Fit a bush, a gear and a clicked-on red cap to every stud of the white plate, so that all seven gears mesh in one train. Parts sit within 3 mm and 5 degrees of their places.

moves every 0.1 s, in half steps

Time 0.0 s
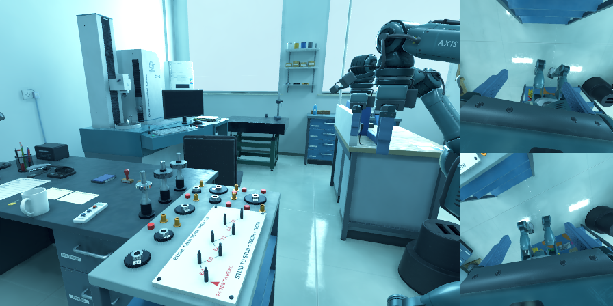C516 R607540460499600500550500587110e676498485 L582534382500600500549500587110e610501315

hold
R500494500 L500494500
R500482500e500482500 L500482500e500482500
R500466500e500464500 L500466500e500464500
R500454500e500456500 L500454500e500456500
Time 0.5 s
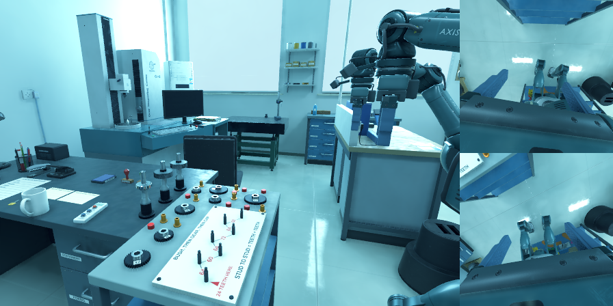C516 R607535460499600500550500587110e676495484 L582529382500600500549500587110e610497315

R500450500e499458498 L500450500e501456502
R500454500e499458498 L500454500e501458502
R500458500e500458500 L500458500e500458500
R500460500e500458500 L500460500e500458500
R500464500e501460502 L500464500e499460498
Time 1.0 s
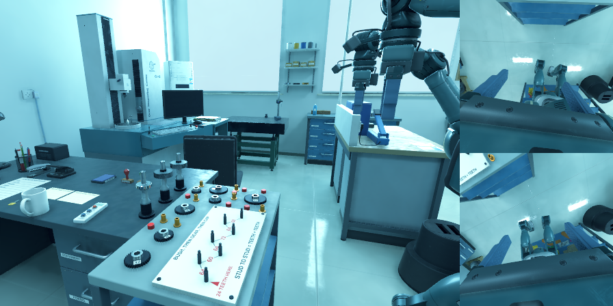C516 R607522460499600500550500587110e676483484 L582515382500600500549500587110e610485315

R500478500e501466504 L500478500e499468496
L500494500
hold
hold
hold
hold
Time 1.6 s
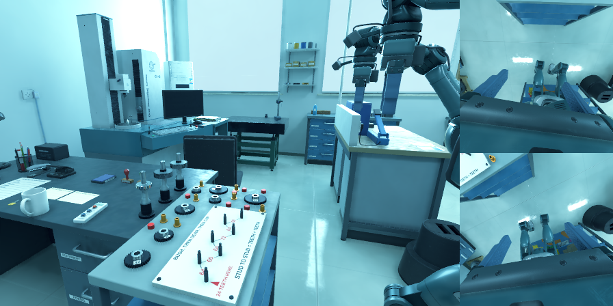C516 R607520461500600500550500587110e676479485 L582514382500600500549500587110e610481315

B502501502
B508503509
B517508519
B526512530
B535517540
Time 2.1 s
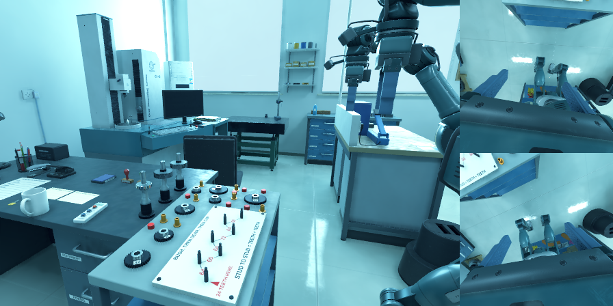C516 R596520457499600500545501589110e664479485 L576514377499600500544500590110e607481312

B543521548
B549524555
B553526561
B556528565
B558529567
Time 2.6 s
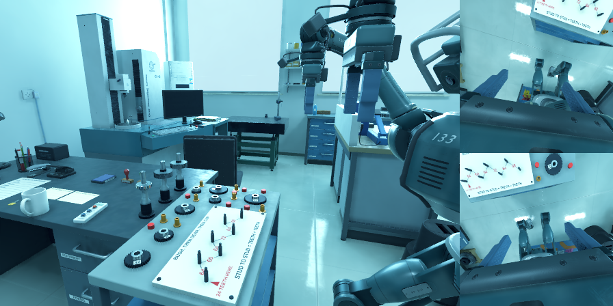C516 R553520436500600500525501597110e614479478 L551514354500600500524500597110e595481296

B559530568
B558530568
B555528564
B551526559
B546523553
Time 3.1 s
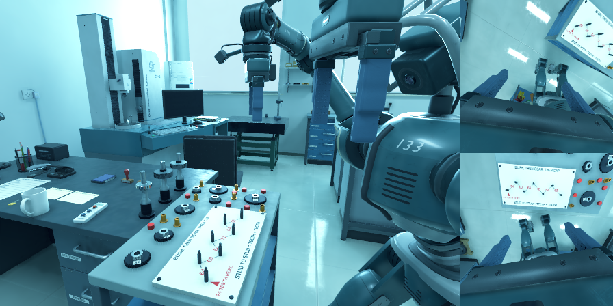C516 R514520404500600500502500600110e560479457 L531514324500600500501500600110e587481276

B540519546
B532515537
B524511528
B515507518
hold
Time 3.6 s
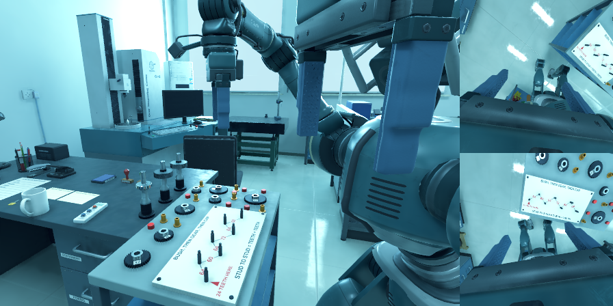C516 R493520379500600500487500599110e534479440 L522514301500600500486500599110e585481265

hold
hold
hold
hold
hold
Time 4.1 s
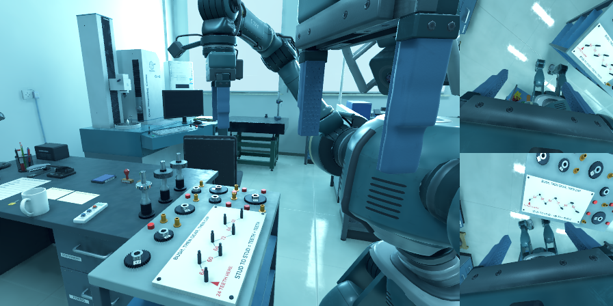C516 R494520379500600500487500599110e534479441 L522514302500600500486500599110e585481265

hold
E498500
E483502
E454505
E420509
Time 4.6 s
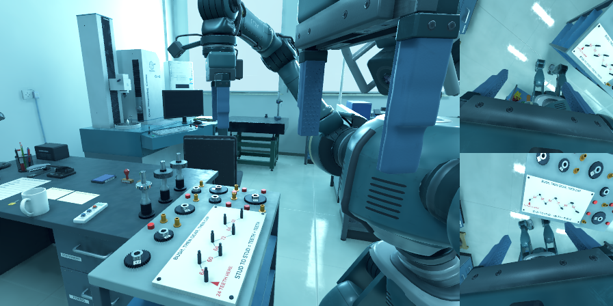C516 R494520379500600499487500599110e534479440 L522514302500600500486500599110e585481265

E391512
E374513
E370513
E383512
E409510
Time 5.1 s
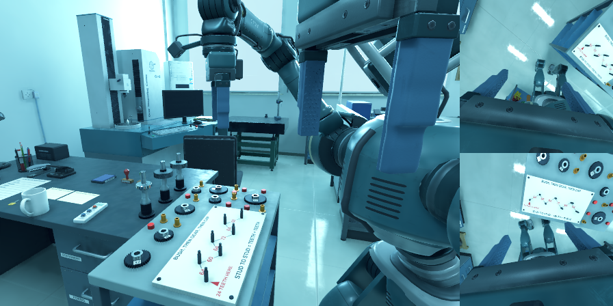C516 R494520379500600499487500599110e534479440 L522514302500600500486500599110e585481265

E444506
hold
hold
hold
hold
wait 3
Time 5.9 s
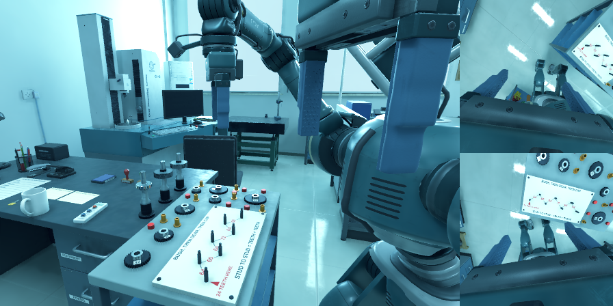C516 R494520379500600499487500599110e534479440 L522514302500600500486500599110e585481265

R500492500e500490500 L500492500e500490500
R500476500e500476500 L500476500e500476500
R500460500e500464500 L500460500e500464500
R500450500e501458497 L500452500e499458503
R500450500e501458497 L500450500e499456503
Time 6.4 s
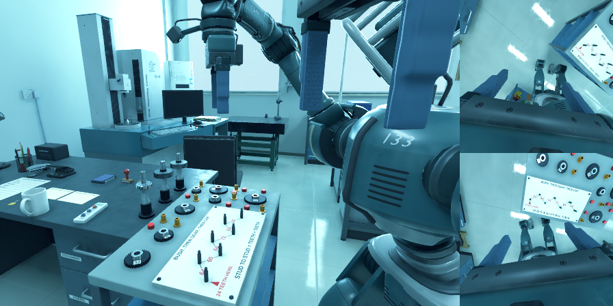C516 R493512379500600499487500599110e534471440 L522506302500600500486500599110e585474266

R500458500e500460500 L500456500e501458502
R500462500e500460500 L500460500e500460500
R500462500e500460500 L500462500e500460500
R500462500e500460500 L500464500e500460500
R500472500e499462503 L500472500e499464496
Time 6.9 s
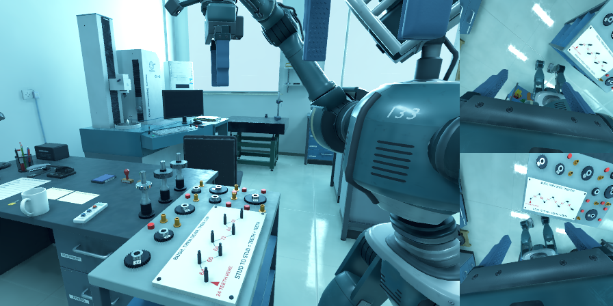C516 R493501379500600500487500599110e534460440 L522495302500600500486500599110e585462266

Re498478504 Le499480496
hold
R500500500
hold
hold
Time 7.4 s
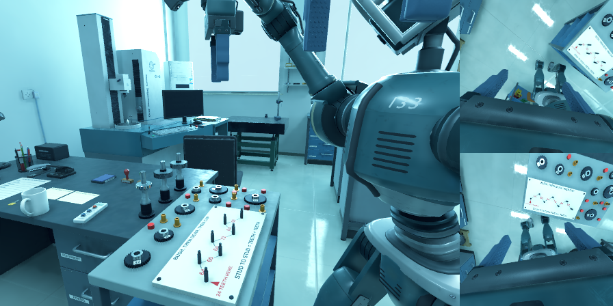C516 R494499379500600499487500599110e534457441 L522493302500600500486500599110e585460265

R499518513500502500460
R497542528500506500460
R495564547500510500460
R494578559500512500460
R496584565500512500460
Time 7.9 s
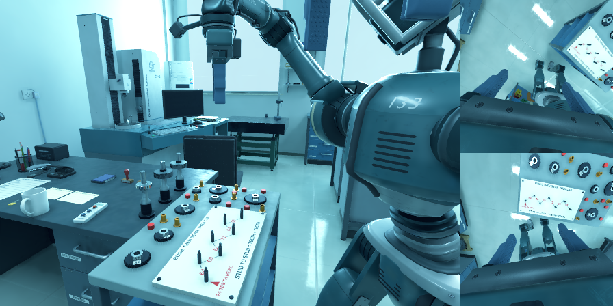C516 R493512388500600500494500600081e533461451 L522493302500600500486500599110e585460265

R498582569500512500460e495540571
R503578573500512500460e494552577
R509576574500512500467e499556578
R513574576500512500500e510556575
R517572575500512500500e514564575
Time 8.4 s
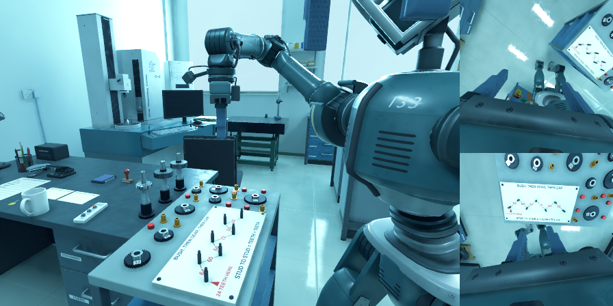C516 R494534408500600499505501600036e533475472 L522493302500600500486500599110e585460265

R523570576502510499500e521570575
R528568578502510499500e529580575
R533566577500510500500e538590574
R537566576500510500500e549592569
R542564573500510500500e561584558
